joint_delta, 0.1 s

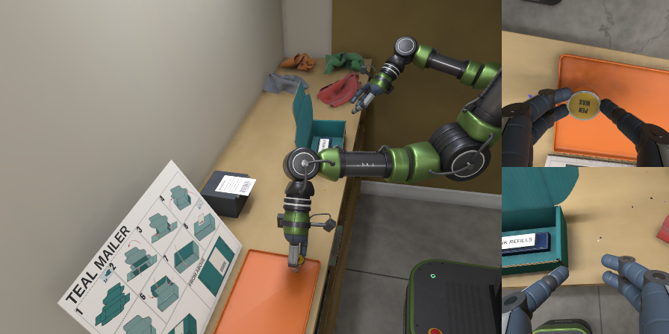R joints 14 -15 119 48 -81 61, 497 -218 966, 64 0 -77, 3 -100 3, 39, tips 0 -29 145, 12 27 146, -12 28 147. L joints 20 20 78 -38 -85 -107, 560 465 913, 3 0 -100, -6 100 0, 33, tips 0 25 145, 12 -24 146, -12 -26 147. Torso joints 725. Base. Camera 388 1133 1674, 30 -76 -58, -95 -30 -10

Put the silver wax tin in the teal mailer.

R500500500500500500499t500499499i500500500m500500499 L443440630498440526485t500492498i500506498m500508498 B500500500
